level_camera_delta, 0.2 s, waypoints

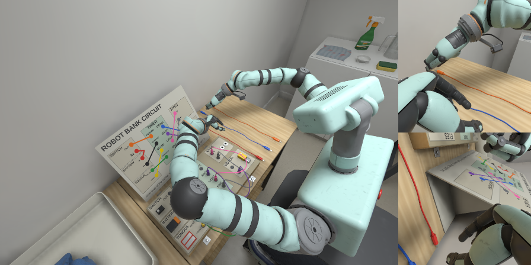R -1 629 694, -48 79 39, -68 -6 -73, 11, tips 13 23 104, 13 56 105, 5 36 62. L 49 602 528, 74 68 4, 14 -9 -99, 11, tips 13 -23 105, 13 -56 106, 6 -37 62. Base. Camera 1568, -7 77 64, 100 9 0

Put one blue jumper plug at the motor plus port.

R485531526512499506501t500499500i500500500m500500500 L517520508499495500499t500500500i499499500m500500500 B500500500
